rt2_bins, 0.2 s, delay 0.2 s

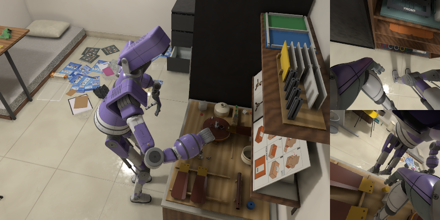R 386 -290 934, 24 -1 -97, -82 54 -21, 86, tips 15 -5 124, 21 95 127, 4 98 125, -13 99 122. L 123 312 681, -59 -53 -61, -65 -12 75, 96, tips 15 12 123, 21 -106 124, 4 -106 125, -13 -107 122. Base. Camera 219 -1171 2181, 0 71 -71, 100 -2 -1

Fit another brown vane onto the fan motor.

0 109 101 109 125 142 147 50 129 139 130 128 126 130 128 125 128 128 128 128 128 128 128 128 128 128 0 128 128 128 128 128 128 128 128 128 128 128 128 128 128 128
